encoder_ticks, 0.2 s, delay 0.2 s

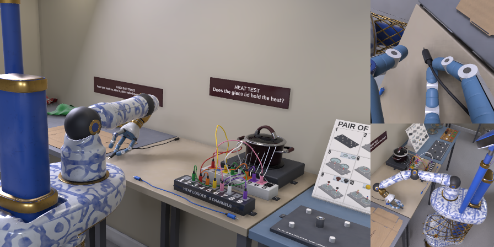R joints 3 87 63 45 -34 108 46, 480 210 30, -74 9 -67, 66 -9 -74, 27, tips 0 -47 147, 8 5 147, -8 4 147. Torso joints 561. Base. Camera -832 -868 590, 84 48 -24, 50 -87 4
2076,3032,2762,2561,1667,3278,2576,27,0,-47,147,8,5,147,-8,4,147,561,0,0,2048

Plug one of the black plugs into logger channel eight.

2076,3032,2761,2562,1667,3278,2576,23,0,-37,147,7,4,146,-7,4,147,561,0,0,2048
